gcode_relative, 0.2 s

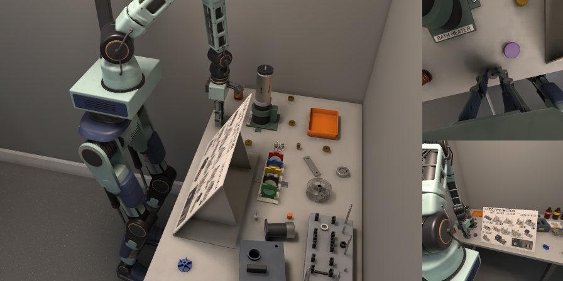R 324 173 24, 0 1 -100, 5 -100 -1, 26. Base. Camera 697 -1123 1109, -22 71 -66, 95 30 0

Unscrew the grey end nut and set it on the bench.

G91 G1 X0.0 Y0.0 Z-3.8 A0.0 B0.0 C0.0 S0.8
